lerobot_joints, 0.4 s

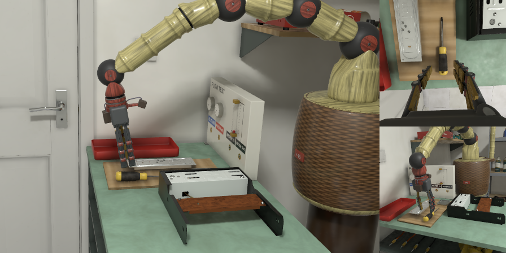R joints 8 65 12 50 -1 62 -7, 761 -112 90, -18 0 -98, 1 100 0, 62. Torso joints 418. Camera 976 1344 620, -27 -92 -27, -96 26 5
{"j1.pos": 8.3, "j2.pos": 65.2, "j3.pos": 12.5, "j4.pos": 50.2, "j5.pos": -1.5, "j6.pos": 62.2, "j7.pos": -6.9, "grip.pos": 47, "t1.pos": 418.0}

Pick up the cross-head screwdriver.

{"j1.pos": 8.3, "j2.pos": 65.5, "j3.pos": 12.9, "j4.pos": 50.3, "j5.pos": -1.5, "j6.pos": 61.1, "j7.pos": -6.9, "grip.pos": 47, "t1.pos": 418.0}
